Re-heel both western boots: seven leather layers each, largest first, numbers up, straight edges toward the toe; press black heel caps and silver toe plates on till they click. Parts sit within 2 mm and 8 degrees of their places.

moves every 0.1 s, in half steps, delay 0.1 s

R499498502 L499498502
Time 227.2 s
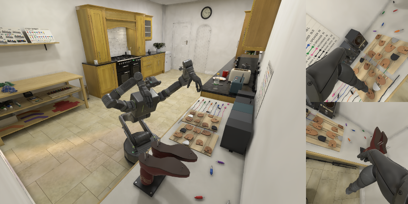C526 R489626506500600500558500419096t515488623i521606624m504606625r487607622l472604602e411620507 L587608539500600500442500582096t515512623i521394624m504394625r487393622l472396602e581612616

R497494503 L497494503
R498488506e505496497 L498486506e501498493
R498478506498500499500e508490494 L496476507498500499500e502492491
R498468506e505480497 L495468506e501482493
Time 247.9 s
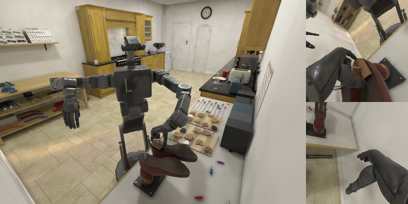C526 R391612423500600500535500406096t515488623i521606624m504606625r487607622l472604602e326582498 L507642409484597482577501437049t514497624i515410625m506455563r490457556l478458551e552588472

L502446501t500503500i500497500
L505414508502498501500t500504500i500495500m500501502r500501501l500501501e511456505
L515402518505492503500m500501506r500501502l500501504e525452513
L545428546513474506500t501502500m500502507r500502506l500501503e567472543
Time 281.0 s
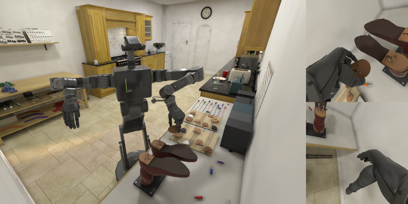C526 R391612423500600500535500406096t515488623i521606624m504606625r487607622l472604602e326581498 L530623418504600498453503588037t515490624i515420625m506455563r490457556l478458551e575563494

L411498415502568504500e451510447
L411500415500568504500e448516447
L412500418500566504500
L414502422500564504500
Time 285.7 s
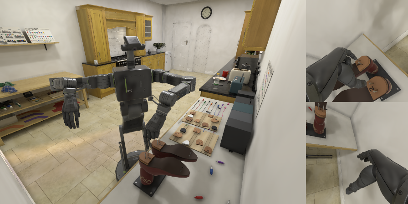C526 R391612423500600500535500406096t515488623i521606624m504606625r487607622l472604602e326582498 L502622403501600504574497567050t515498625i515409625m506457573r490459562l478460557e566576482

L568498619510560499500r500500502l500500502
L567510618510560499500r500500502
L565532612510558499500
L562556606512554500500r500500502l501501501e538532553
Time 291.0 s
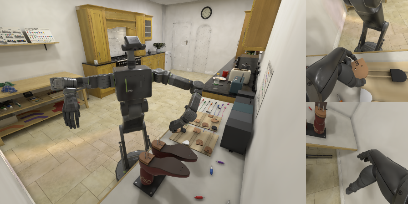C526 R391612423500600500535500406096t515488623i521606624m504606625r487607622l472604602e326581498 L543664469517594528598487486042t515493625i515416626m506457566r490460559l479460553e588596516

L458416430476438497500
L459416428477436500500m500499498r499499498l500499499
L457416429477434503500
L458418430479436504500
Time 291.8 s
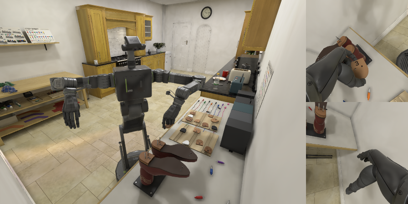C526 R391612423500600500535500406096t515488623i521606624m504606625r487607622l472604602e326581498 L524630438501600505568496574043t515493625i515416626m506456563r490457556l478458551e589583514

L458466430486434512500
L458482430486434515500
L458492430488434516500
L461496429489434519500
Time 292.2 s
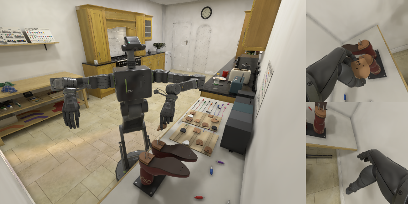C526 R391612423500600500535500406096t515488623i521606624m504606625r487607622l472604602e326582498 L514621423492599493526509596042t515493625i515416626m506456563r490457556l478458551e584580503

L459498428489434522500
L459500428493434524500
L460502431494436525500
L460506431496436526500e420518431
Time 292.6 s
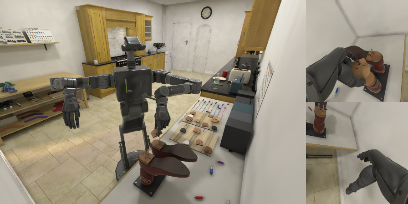C526 R391612423500600500535500406096t515488623i521606624m504606625r487607622l472604602e326582498 L505620407483597480478516596042t515493625i515416626m506456563r490457556l478458551e572584487

L460506431495436527500
L462510435498440527500
L465516441499446528500
L473526456498458522500
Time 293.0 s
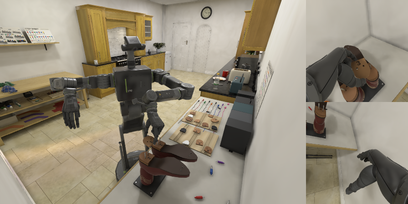C526 R391612423500600500535500406096t515488623i521606624m504606625r487607622l472604602e326581498 L496621392476592469436509576042t515493625i515416626m506456563r490457556l478458551e555588474

L487538476500476512500
L496536491500490504500
L503518499
hold
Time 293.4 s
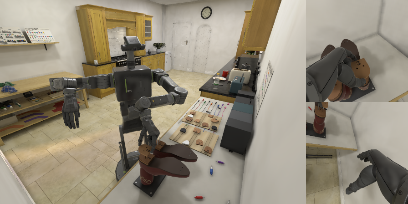C526 R391612423500600500535500406096t515488623i521606624m504606625r487607622l472604602e326581498 L491628385473589463421502562042t515493625i515416626m506456563r490457556l478458551e545594470

L502498504500500500500
Lt499491500m500499500
hold
hold
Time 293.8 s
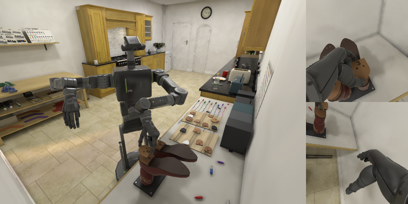C526 R391612423500600500535500406096t515488623i521606624m504606625r487607622l472604602e326581498 L491628385473589463421502561042t515493625i515416626m506455563r490457556l478458551e545594470

hold
L502496504
hold
hold
hold
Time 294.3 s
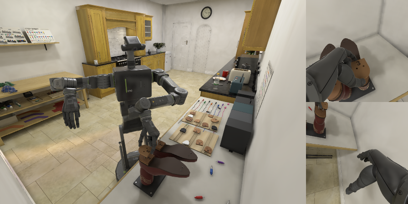C526 R391612423500600500535500406096t515488623i521606624m504606625r487607622l472604602e326581498 L491628385473589463421502561042t514493625i515416626m506455563r490457556l478458551e545594470

L506502506495500504500e511500505
L509504508490500508500t502491500
L511506509489498510500
L508504507493500508500
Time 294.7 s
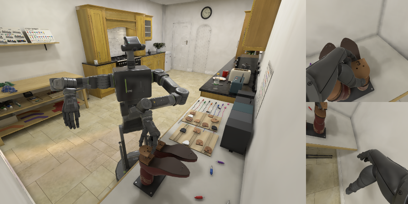C526 R391612423500600500535500406096t515488623i521606624m504606625r487607622l472604602e326582498 L492629386470586459421502561043t515493625i515416626m506455563r490457556l478458551e547595471

L504508505495500504500
L501510503
L501516503
L502522501
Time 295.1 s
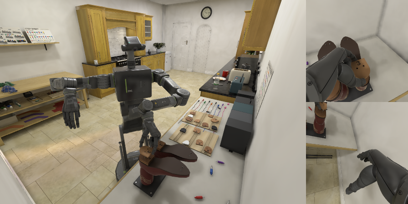C526 R391612423500600500535500406096t515488623i521606624m504606625r487607622l472604602e326582498 L493631386468584457421501561043t516493625i515416626m506455563r490457556l478458551e549597473

L502528501
L502530501
L502524501
L502518501
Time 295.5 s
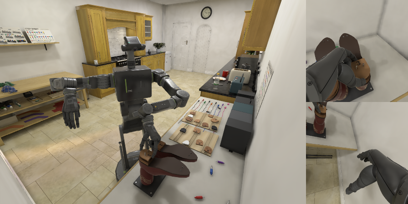C526 R391612423500600500535500406096t515488623i521606624m504606625r487607622l472604602e326582498 L493638386468584457421501561043t516493625i515416626m506455563r490457556l478458551e549601473

L502510501
Lt499491500
hold
hold
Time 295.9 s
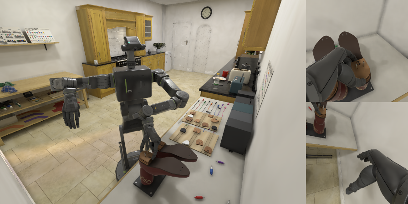C526 R391612423500600500535500406096t515488623i521606624m504606625r487607622l472604602e326582498 L493639386468584457421501561043t515493625i515416626m506455563r490457556l478458551e549602474

Lt500495500i500504500
L501500503t501500500i500501500
Lt501501500i500499500
L502492501t501502500i500498500
L502468501t500502500i500498500e500476493
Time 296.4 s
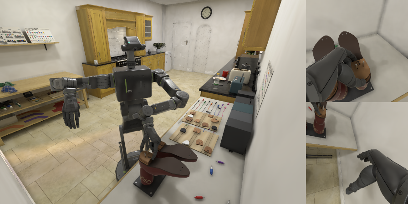C526 R391612423500600500535500406096t515488623i521606624m504606625r487607622l472604602e326582498 L493639386468584457421501561044t515494625i514415626m506455563r490457556l478458551e549602474

L505442503t500503500i500497500
L523424516503498499500t500504500i500494500m500501504r500502504l500502503
L545418530504494500500t500503500m500502507l500501503
L578444550504488500500m500502507r500502507l501502506e558470528
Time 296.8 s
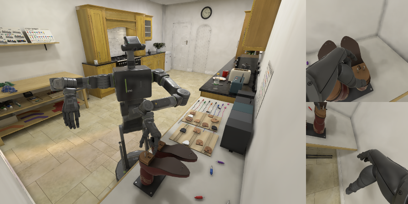C526 R391612423500600500535500406096t515488623i521606624m504606625r487607622l472604602e326582498 L494629387469585457420501560049t515497625i514411626m506455563r490457556l478458551e551596473

L604478568507484500500m500501507r500500504l501501503e576484548
L617498578508484498500m500500505r500500504e584496565
L618502579507484500500r500500502l500500502e580498572
L615508580507484500500r500500502
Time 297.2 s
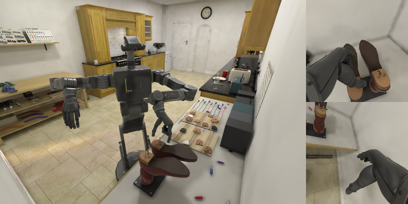C526 R391612423500600500535500406096t515488623i521606624m504606625r487607622l472604602e326581498 L514622400473587458415499552051t515499625i514408626m506457573r490459563l479460556e566592483

L613514580507482500500r500500502
L612524582508482498500l500500502e564502591
L608532580508482498500r500501501e556500593
L608536580507484500500r500501501e551500601
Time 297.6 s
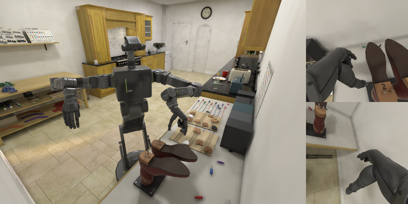C526 R391612423500600500535500406096t515488623i521606624m504606625r487607622l472604602e326582498 L537625416479589459409497541051t515499625i514408626m506457574r490459565l478460558e581593501

L606536581505484499500l501501501e543500603
L605536585505482499500e538492610
L601536587505482499500
L600536589505482499500
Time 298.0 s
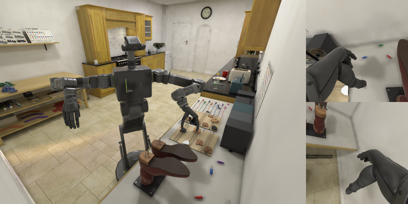C526 R391612423500600500535500406096t515488623i521606624m504606625r487607622l472604602e326582498 L560633434485590460404497529051t515499625i514408626m506457574r490460566l479461560e591593523

L598536590505482499500
L594534592505482499500
L593536594504482498500
L592536596504482498500
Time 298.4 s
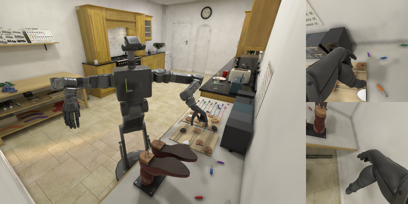C526 R391612423500600500535500406096t515488623i521606624m504606625r487607622l472604602e326582498 L581641453491592462401497516051t515499625i514408626m506457574r490460566l479461560e594589547

L591536597504482498500
L589536601504482498500
L586536601503482499500
L585536603503482499500
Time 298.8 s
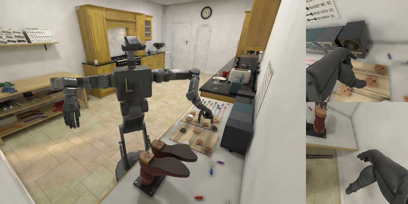C526 R391612423500600500535500406096t515488623i521606624m504606625r487607622l472604602e326582498 L600648474497593463400498503051t515499625i514408626m506457574r490460566l479461560e591581566

L582536604504482498500
L578534603504482498500e476470551
L578534606501482498500
L577534608501482498500
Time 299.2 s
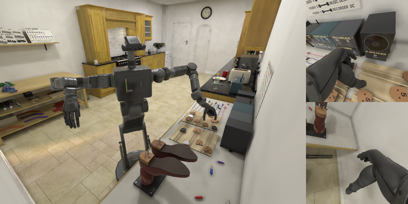C526 R391612424500600500535500406096t515488623i521606624m504606625r487607622l472604602e326582498 L617656496502594465400499491051t515499625i514408626m506457574r490460566l479461560e586573579

L574536608502482497500
L573536607502482497500
L573534607502482497500
L568532600501482498500
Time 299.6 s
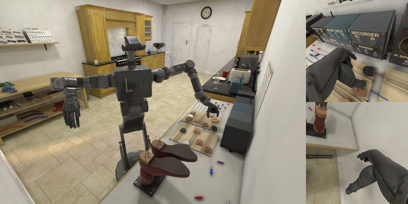C526 R391612424500600500535500406096t515488623i521606624m504606625r487607622l472604602e326582498 L633664519508594466403501478051t515499625i514408626m506457574r490460566l479461560e582568585

L558532589501484498500
L540534564501490498500
L525534536501494498500
L511522513
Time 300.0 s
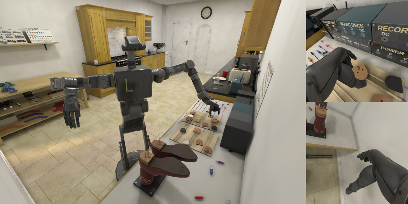C526 R391612424500600500535500406096t515488623i521606624m504606625r487607622l472604602e326582498 L646671538513594467405502468051t515499625i514408626m506457574r490460566l479461560e582569585

hold
hold
hold
hold
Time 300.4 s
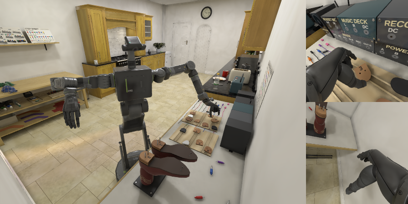C526 R391612423500600500535500406096t515488623i521606624m504606625r487607622l472604602e326582498 L647674540514594468406502467051t515499625i514408626m506457574r490460566l479461560e583570584

hold
L499500495
hold
hold
hold
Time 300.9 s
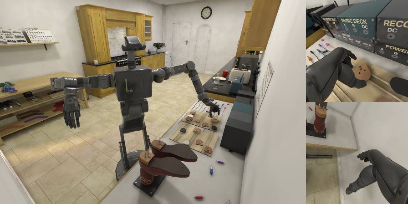C526 R391612424500600500535500406096t515488623i521606624m504606625r487607622l472604602e326582498 L647674540514594468406502467051t515499625i514408626m506457574r490460566l479461560e583571584

L500520496490496497500
L502540497483492494500
L501542494484494495500
L501532498489498498500e507526492
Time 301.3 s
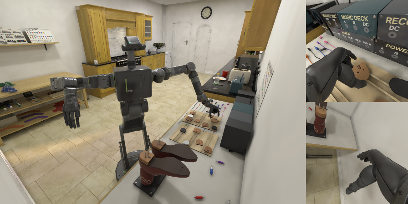C526 R391612424500600500535500406096t515488623i521606624m504606625r487607622l472604602e326582498 L647680539517591461407502463051t515499625i514408626m506457574r490460566l479461560e585575582

L501528498494498499500
L499526497
L499520497
L498512499
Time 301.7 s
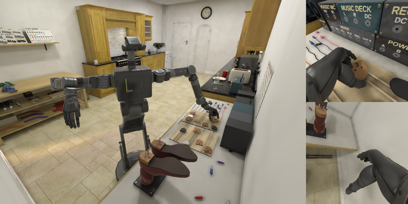C526 R391612424500600500535500406096t515488623i521606624m504606625r487607622l472604602e326582498 L648685539518589458407501462051t515499625i514408626m506457574r490460566l479461560e585580582

hold
hold
hold
Lt500496500i501504500
Lt500490500i501509500
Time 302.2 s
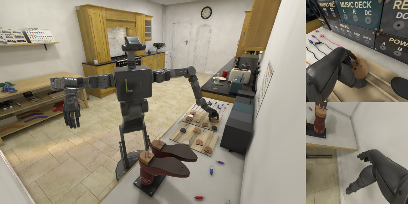C526 R391612424500600500535500406096t515488623i521606624m504606625r487607622l472604602e326582498 L647687539518589458407501462051t515499625i514408626m506457574r490460566l479461560e585582581

Lt500489500i500511500
Lt500498500i500502500
Lt500496500i500505500m500500498r500500498l500499498
Lt501493500i501507500m500500497r500500497l501500497
L498490496m500500497
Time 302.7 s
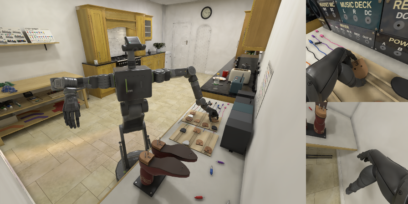C526 R391612424500600500535500406096t515488623i521606624m504606625r487607622l472604602e326582498 L647687539518589458407501462043t515493625i515414625m506457574r490460566l479461559e585582582

L495470492t500491500i500509500m500500497r500500497l501500497
L483454473502504501500m500500497r500500497
L464448440502512501500i501509500m500500497l500500497
L445448410503516499500m500500497r500500497l500500498
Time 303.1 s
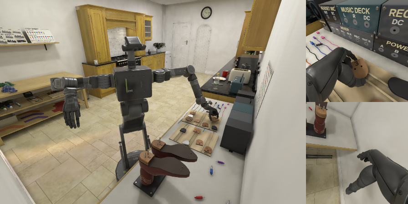C526 R391612424500600500535500406096t515488623i521606624m504606625r487607622l472604602e326582498 L646682537518589458407501463042t515493625i515415625m506457569r490460562l479461556e583580585

L434452397504518500500e499496502
L428454388504520500500m500500497r500499497l500499498e504502493
L426454387503522499500
L425454389502522501500
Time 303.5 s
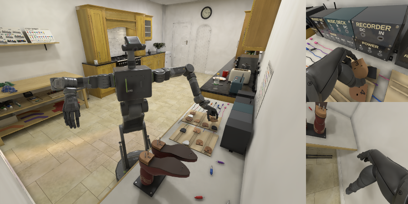C526 R391612423500600500535500406096t515488623i521606624m504606625r487607622l472604602e326581498 L633672517512590459403502475042t515493625i516415626m506457566r491460559l479460553e583578586

L423456392503520502500m500499498r499499499l500499499
L420454393503520502500
L419454395502520501500
L420456397502522501500t501491500i500508500m500499499r500499499l500499499
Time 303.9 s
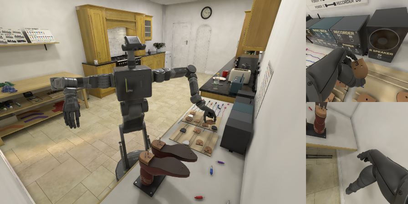C526 R391612424500600500535500406096t515488623i521606624m504606625r487607622l472604602e326581498 L616662494506591459401502490042t515493625i516415626m506456564r490459557l479459552e587579579

L417456398502522501500
L413454400500522500500
L410454405499520502500
L407454406501520503500
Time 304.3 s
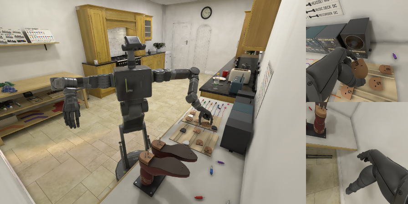C526 R391612423500600500535500406096t515488623i521606624m504606625r487607622l472604602e326581498 L598653473499592460400502506043t515492625i515414626m506455563r490458556l478458551e592582565

L408454409502522501500e514496403
L402454410500522500500
L402454415497520501500
L398456417499520502500
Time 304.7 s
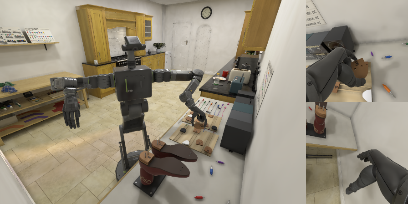C526 R391612423500600500535500406096t515488623i521606624m504606625r487607622l472604602e326582498 L575642452492592461403501522043t515492625i515414626m506455563r490458556l478458551e594582539

L396456421499522502500e485486390
L396456425499522502500e478482393
L395454427496520502500e468482394
L391454429496520502500e462482397
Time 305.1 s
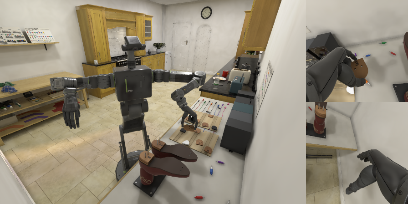C526 R391612423500600500535500406096t515488623i521606624m504606625r487607622l472604602e326582498 L556634438486591461406501535043t515492625i515414626m506455563r490458556l478458551e592579522

L392454432496520502500e455480400
L391460434496522502500e448482405
L387464431496522502500e439482407
L390478435496520502500
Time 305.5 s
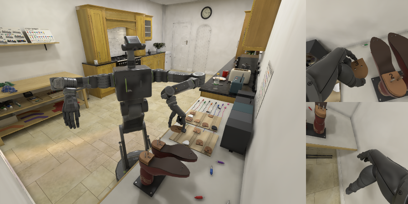C526 R391612423500600500535500406096t515488623i521606624m504606625r487607622l472604602e326581498 L532625423479590462413500549043t515492625i515414626m506455563r490458556l478458551e582575501

L397492442495518501500
L419510456495516501500
L455532475e469516467
L485536491
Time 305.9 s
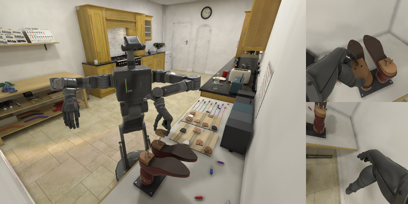C526 R390612423500600500535500406096t515488623i521606624m504606625r487607622l472604602e326582498 L510623410473589463420501560043t515492625i515414626m506455563r490458556l478458551e570576485

hold
L503506502
hold
hold
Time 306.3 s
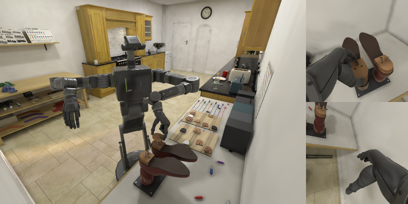C526 R391612423500600500535500406096t515488623i521606624m504606625r487607622l472604602e326581498 L508628409473589463421501561043t515492625i515414626m506455563r490458556l478458551e568578483

hold
hold
L505498503
L506498506
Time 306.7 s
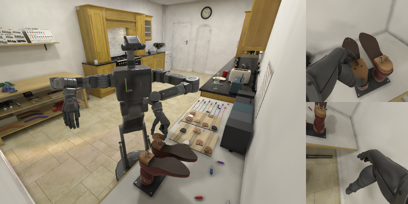C526 R391612423500600500535500406096t515488623i521606624m504606625r487607622l472604602e326581498 L507628409473589463421501561043t515492625i515414626m506455563r490458556l478458551e568578483

hold
hold
hold
L502502501503502499500
L502506501
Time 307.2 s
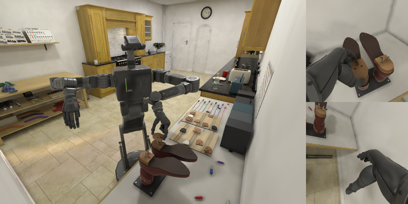C526 R391612423500600500535500406096t515488623i521606624m504606625r487607622l472604602e326581498 L508628409473589463421501561043t515492625i515414626m506455563r490458556l478458551e568578483

L502510501
L502514501
L502520501
L503524502
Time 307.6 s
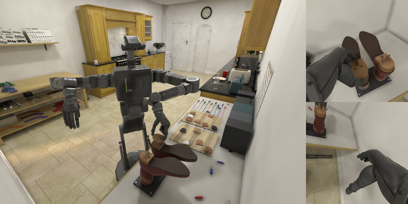C526 R391612423500600500535500406096t515488623i521606624m504606625r487607622l472604602e326581498 L508630409473589464421501562043t515492625i515414626m506455563r490458556l478458551e568579483

L503528502
L502530501
L501526503
L502518501e496504495
